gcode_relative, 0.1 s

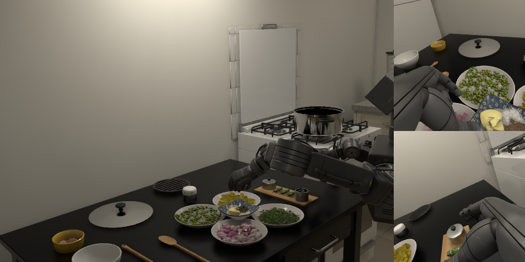R 435 -325 156, 63 65 -41, 72 -70 -1, 81, tips 13 -10 103, 18 89 104, 3 90 105, -11 90 102, -24 88 86. L 559 118 169, 29 -38 -88, -81 -59 -1, 29, tips 13 -11 104, 13 -68 105, 5 -36 62, -9 -34 56, -17 -32 50. Base. Camera -12 1467 728, 47 -86 -23, -88 -47 -4

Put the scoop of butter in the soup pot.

T2 G91 G1 X1.4 Y-0.7 Z-3.3 A0.4 B0.5 C-0.2 S30.5
